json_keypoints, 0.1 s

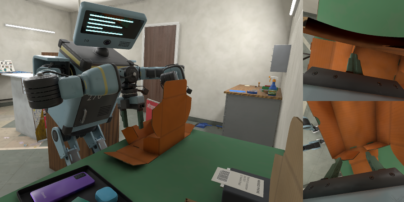R 457 -127 97, 16 1 -99, 99 3 16, 72. L 544 106 82, 30 0 -95, 1 -100 0, 0. Base. Camera 962 -710 358, -57 80 -20, 81 59 4
{"right": {"points": [437.3, -128.6, 215.6, 411.4, -128.8, 89.7, 502.6, -126.1, 104.9]}, "left": {"points": [507.6, 106.0, 196.6, 544.1, 96.1, 82.3, 543.8, 116.1, 82.3]}, "base": [0.0, 0.0, 0.000]}

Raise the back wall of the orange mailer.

{"right": {"points": [462.7, -128.2, 212.6, 433.2, -128.3, 87.5, 524.5, -125.7, 99.9]}, "left": {"points": [510.5, 106.7, 190.6, 547.0, 97.0, 76.2, 546.7, 117.4, 76.2]}, "base": [0.0, 0.1, 0.000]}
